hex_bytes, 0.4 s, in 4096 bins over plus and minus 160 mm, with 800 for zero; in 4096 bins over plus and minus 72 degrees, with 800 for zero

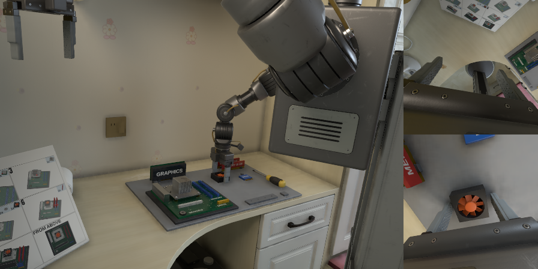R 121 567 1353, 1 100 0, 53 0 -85, 78. L -300 44 661, 0 100 0, 41 0 91, 110. Base. Camera 1351, 2 27 96, 100 -7 0

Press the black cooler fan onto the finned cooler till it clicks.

8017FC8048027FF8008F9800800800800800800000800800800
